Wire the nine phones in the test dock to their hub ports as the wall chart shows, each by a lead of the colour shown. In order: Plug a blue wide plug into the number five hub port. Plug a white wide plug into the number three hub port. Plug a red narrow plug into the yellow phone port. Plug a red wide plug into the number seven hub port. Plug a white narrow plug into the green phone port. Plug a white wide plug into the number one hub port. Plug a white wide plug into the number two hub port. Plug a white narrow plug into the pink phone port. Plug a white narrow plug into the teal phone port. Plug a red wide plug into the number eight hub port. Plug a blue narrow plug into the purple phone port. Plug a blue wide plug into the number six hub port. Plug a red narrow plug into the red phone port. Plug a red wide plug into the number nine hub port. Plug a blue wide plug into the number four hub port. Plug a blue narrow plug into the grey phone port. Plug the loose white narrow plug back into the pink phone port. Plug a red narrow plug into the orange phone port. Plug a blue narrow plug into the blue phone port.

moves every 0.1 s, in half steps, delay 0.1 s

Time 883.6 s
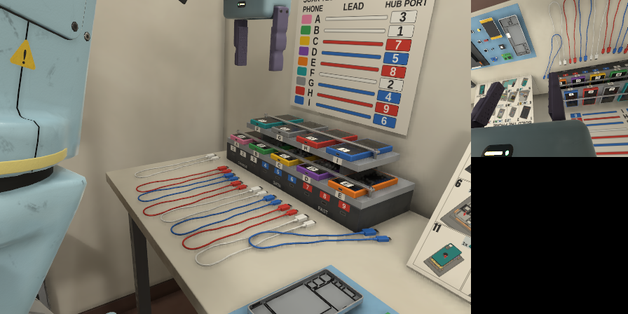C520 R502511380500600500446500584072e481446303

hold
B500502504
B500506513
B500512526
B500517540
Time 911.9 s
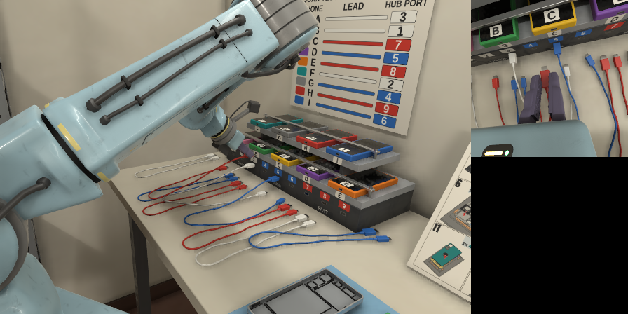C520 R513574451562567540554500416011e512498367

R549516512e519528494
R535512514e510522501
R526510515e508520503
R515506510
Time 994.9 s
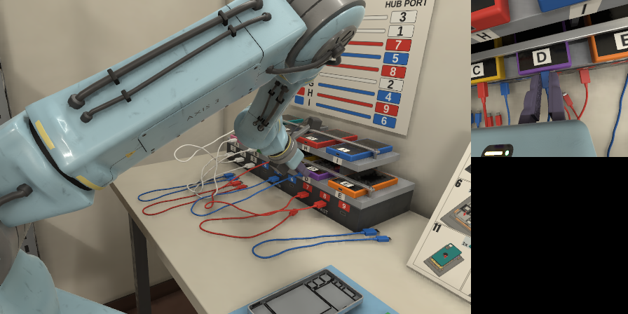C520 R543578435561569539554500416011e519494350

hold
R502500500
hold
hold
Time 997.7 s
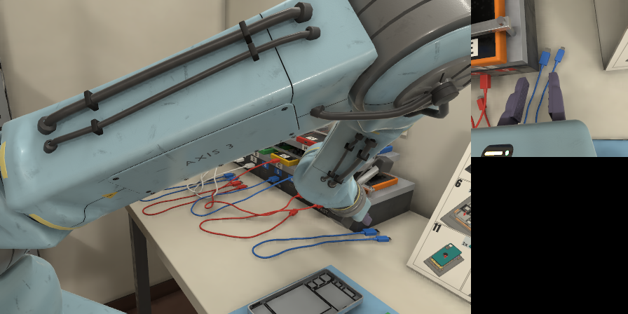C520 R565586395560567543558500419031e528498311

R453500472500532500500
R457500475500536500500
R466500484500536500496
R480502498500538500500
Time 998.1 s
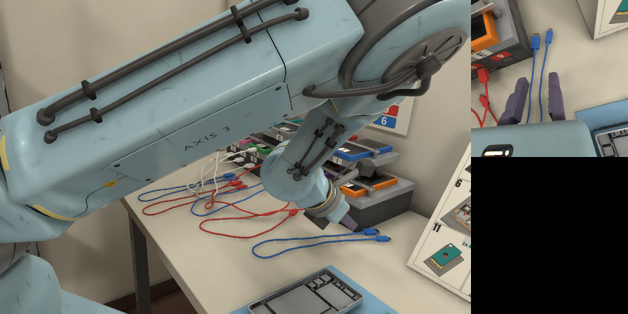C520 R556585389569567528537500407031e526495316

R495502509500538502500
R511502525498538502500e494504570
R522500537498538500500
R531500548500536500500
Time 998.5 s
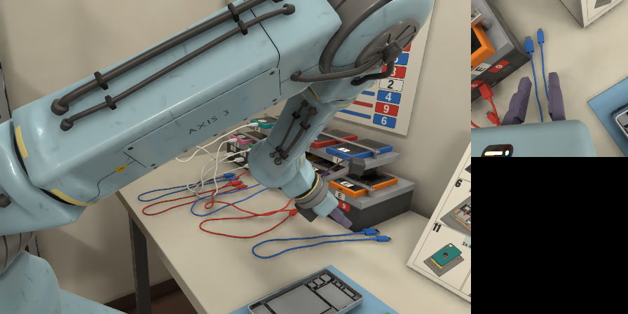C520 R556586392573568507510500401027e525494329

R533500548500534500500
R528500538500528500500
R519500526500520500500e497518538
R520500517500510498500
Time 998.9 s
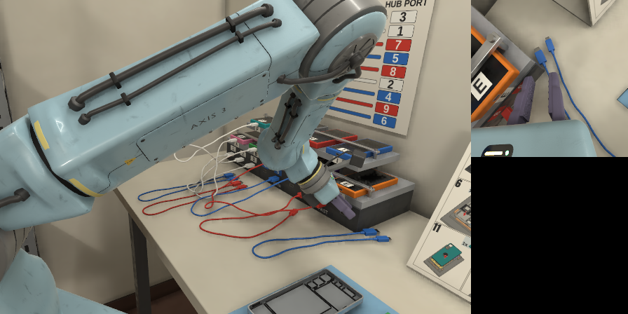C520 R561586401573568490487499401022e523497344

hold
R521500509
hold
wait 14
R514482504502494496500
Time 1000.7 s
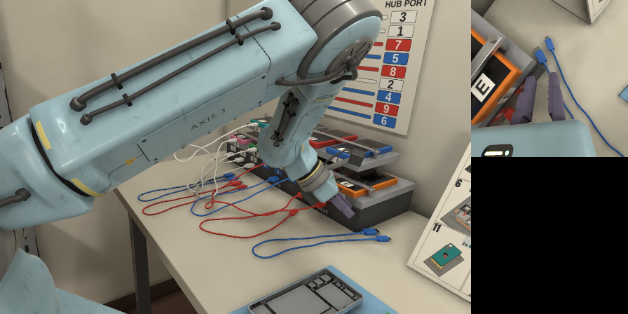C520 R561586401572568488485498401020e522498346

R502462498502486496500
R485428492503476494500e484444448
R466414480502468496500e477430427
R459408473502464498500e466420417
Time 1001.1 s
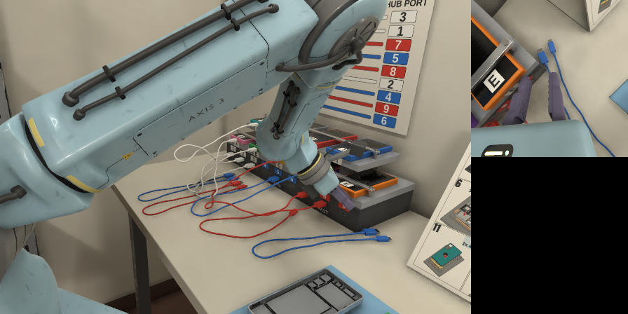C520 R559578400573568495495499400027e521491340

R459418473500464498497e461428419
R470448480500462498500e477456425
R488484486500462498500e500492432
R511530495500462500500e533536444
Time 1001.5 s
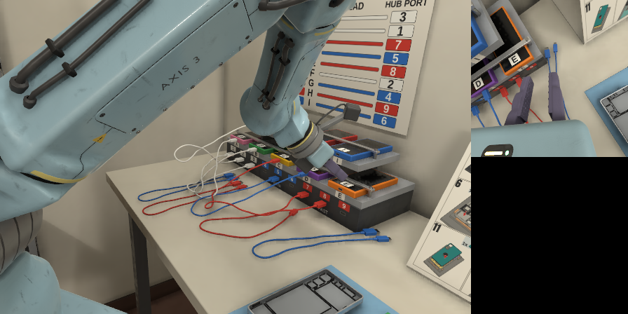C520 R551562395573567516522499402024e514477323

R526568501500464500500e556574450
R536588506500464498500e566598455
R537594508500464498500e562606457
R530576506500470500500
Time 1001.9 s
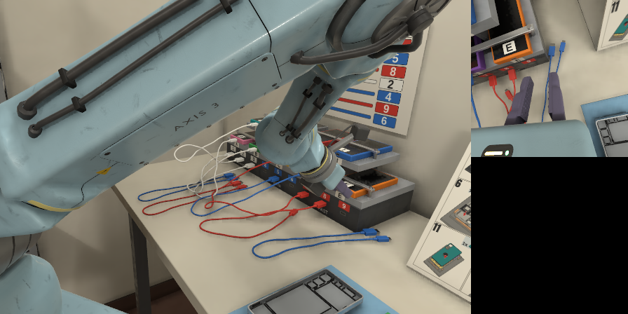C520 R556574395566567535547499412024e524490313

R522556503500480500500
R510526501502490498500
R502510500
R500500500500498500500
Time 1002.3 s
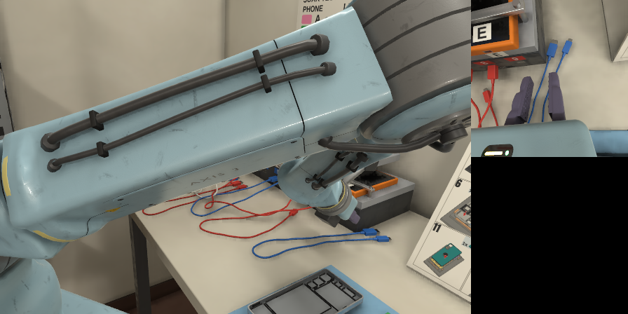C520 R561586396560566545560499420024e530504308

R500500500
hold
R500504502500500500493
R507518509500496502500
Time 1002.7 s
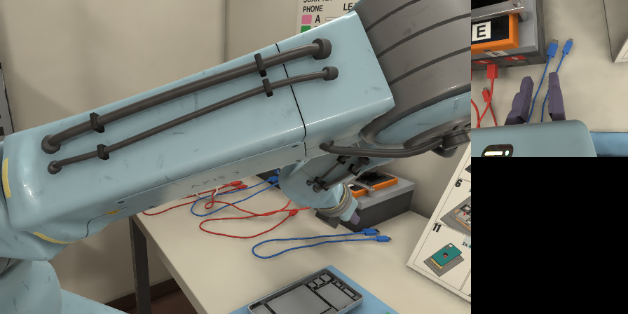C520 R560586396560566545561499421024e530504308

R514534516500492504500
R520542520
R518538520500496502500
R514534514
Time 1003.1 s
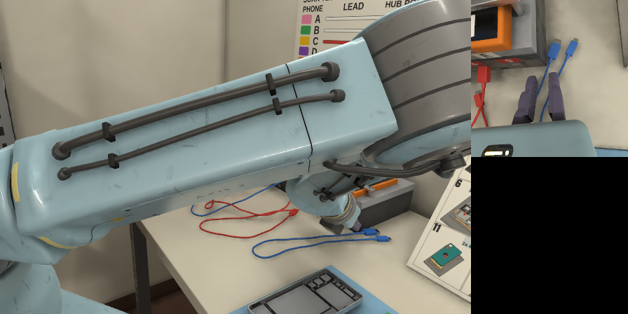C520 R563592399557567547564500423017e533509310

R509526507
R503514504
R502504502
R502504502
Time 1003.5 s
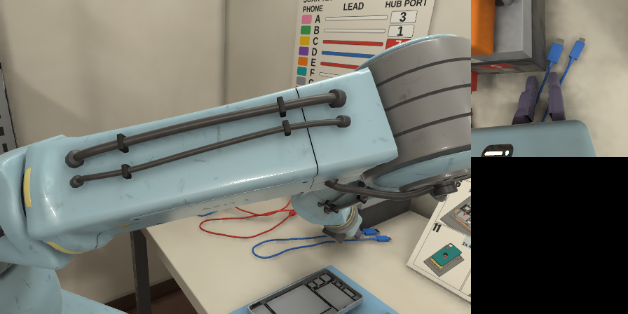C520 R565597401556568548564500424017e534514311

hold
hold
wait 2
R500500500500500500488
hold
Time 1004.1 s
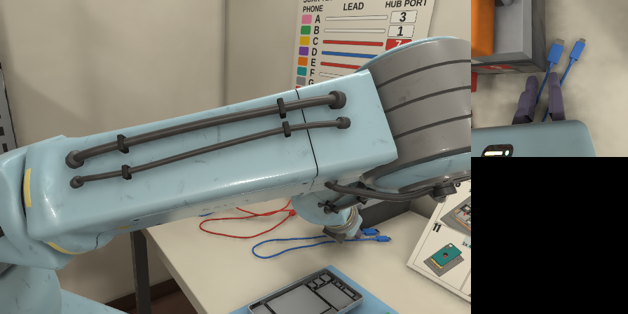C520 R565597402556568548564500424017e534514312

hold
hold
hold
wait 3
R495492491
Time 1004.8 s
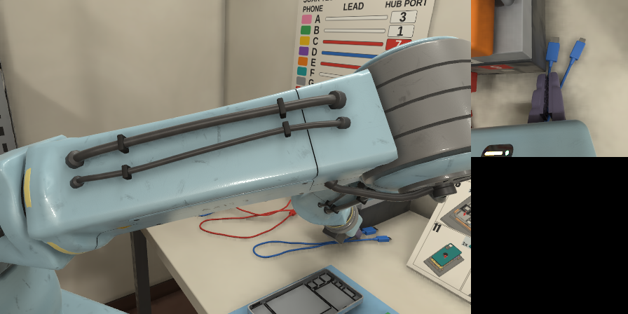C520 R565597402556568548564500424003e534514312

R490484481
R485488470
R482498466
R484506468
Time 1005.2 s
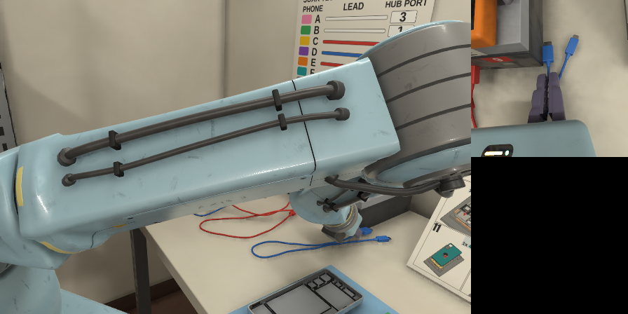C520 R563595398556568548564501424003e533512308

R489508476500500500508
R493508489
hold
hold
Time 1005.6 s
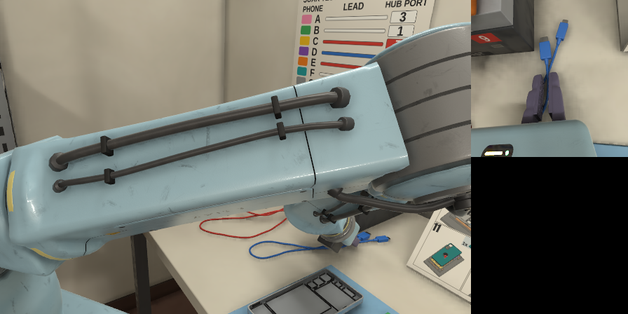C520 R560597393556568548564501424011e533513303

R500498498500500500513
R497486496
R491472493
R487466488
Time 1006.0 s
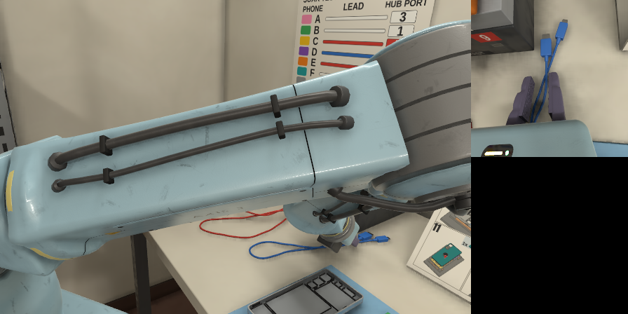C520 R560595392556568548564501424024e533511303

R486470486
R489482493
hold
R500500500
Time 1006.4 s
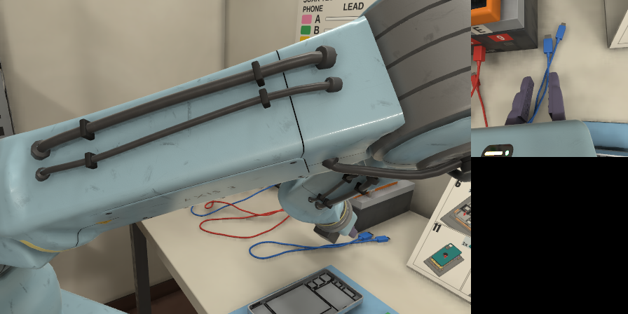C520 R557589390556567548564501424024e530505301

hold
R502500500500500500487
R515504512498506500500
R530510522498514500500
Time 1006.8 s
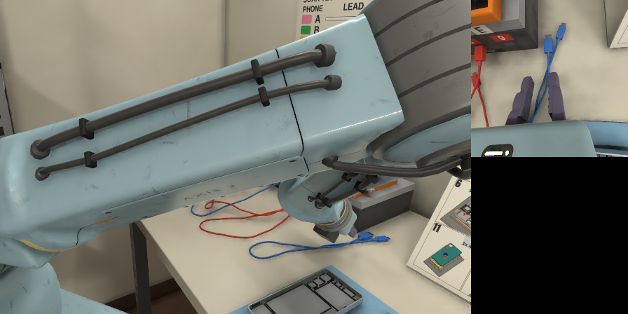C520 R557589390556568548564501424020e530505301

R537514529500518500500
R535516524500516500500e512526536
R524520515500510500500e512528522
R515524510
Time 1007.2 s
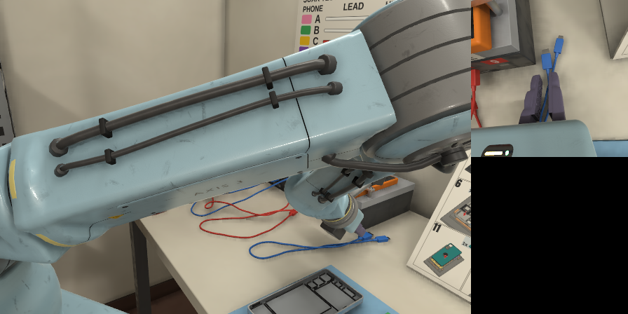C520 R564592395561568541556500417011e532508309

R507522505
R502516502
R500508500
hold
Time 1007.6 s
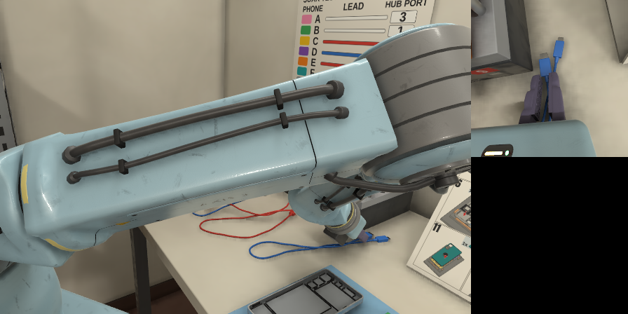C520 R567597397562568540554500416011e534513311

hold
R500502500500500500495
hold
hold
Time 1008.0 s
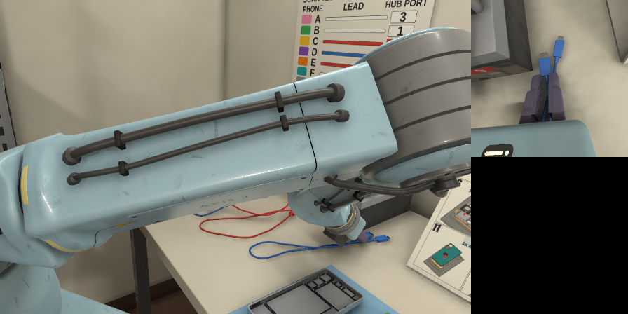C520 R567597397562568540554500416007e534513311

hold
hold
R500502500500500500497
hold
hold
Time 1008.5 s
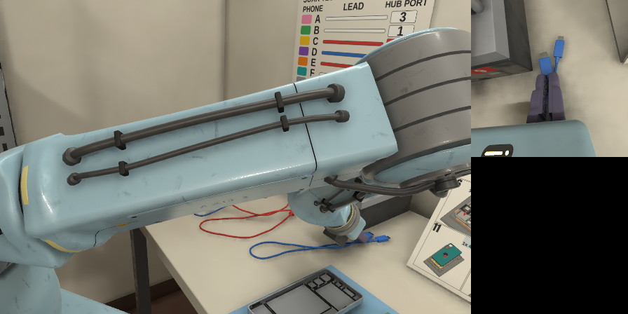C520 R567597397562567540554500416004e534513311

R493494495
R483488490
R471488487
R463496488
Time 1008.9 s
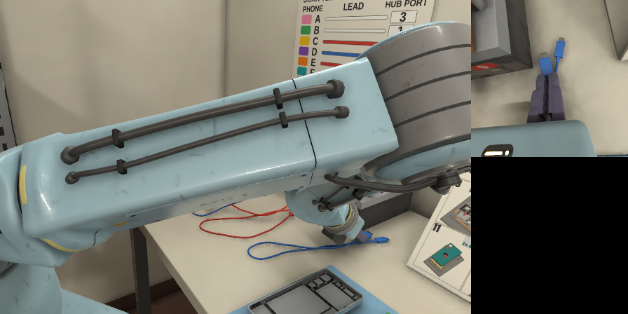C520 R565596395562568540554500416004e533512310

R462500497
R467502508
R476508511
R485514508500500500505
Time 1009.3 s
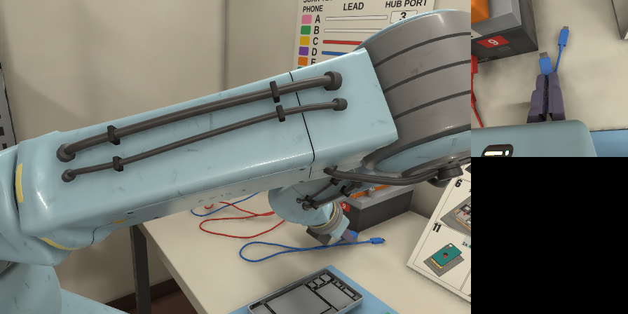C520 R558595394562567540554500416004e533510310

hold
hold
hold
R498500500500500500513
